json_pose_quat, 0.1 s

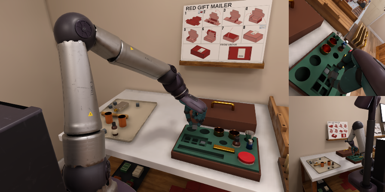R 468 -196 113, 0 1 -100, 13 -99 -1, 7, tips 15 30 124, 16 60 125, 7 45 63, -11 43 56, -22 42 51. Base. Camera -203 -313 521, 82 42 -39, 42 -90 -7
{"arm": {"position": [0.468, -0.196, 0.113], "rotation": [0.005, -0.998, -0.067, -0.002], "gripper": 0.007, "thumb": [0.015, 0.030, 0.124], "index": [0.016, 0.060, 0.125], "middle": [0.007, 0.045, 0.063], "ring": [-0.011, 0.043, 0.056], "little": [-0.022, 0.042, 0.051]}, "base": [0.000, 0.000, 0.000]}

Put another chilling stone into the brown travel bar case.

{"arm": {"position": [0.444, -0.226, 0.091], "rotation": [0.002, -1.000, 0.002, 0.000], "gripper": 0.000, "thumb": [0.016, 0.040, 0.121], "index": [0.017, 0.049, 0.122]}}
